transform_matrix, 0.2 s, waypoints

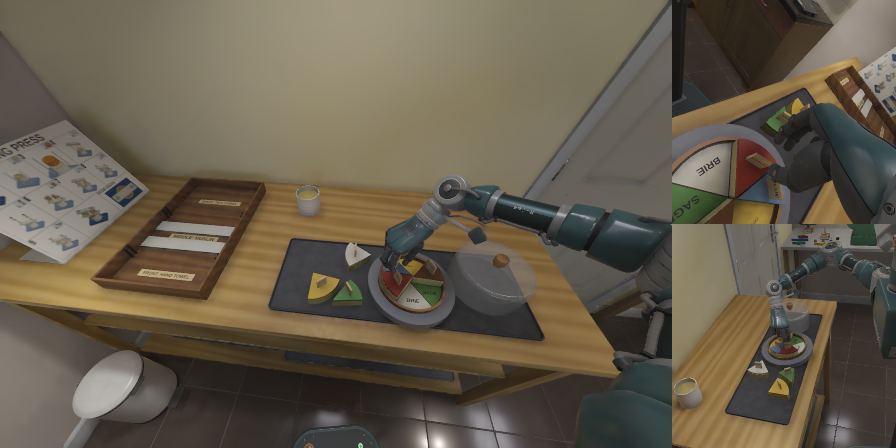R 465 -198 1103, 0 1 -100, -28 96 1, 25, tips 15 27 125, 24 67 126, 6 67 125, -10 41 65, -21 40 58. Base. Camera 135 -11 1600, 70 -4 -71, -7 -100 0
matrix: -0.959 -0.283 -0.004 0.465 -0.283 0.959 0.010 -0.198 0.001 0.010 -1.000 1.103; gripper: 0.025; thumb: 0.015 0.027 0.125; index: 0.024 0.067 0.126; middle: 0.006 0.067 0.125; ring: -0.010 0.041 0.065; little: -0.021 0.040 0.058
base: 0.000 0.000 0.000

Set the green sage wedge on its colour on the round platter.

matrix: -0.946 -0.324 0.003 0.456 -0.324 0.946 0.011 -0.145 -0.007 0.009 -1.000 1.098; ring: -0.010 0.041 0.066; little: -0.021 0.039 0.059
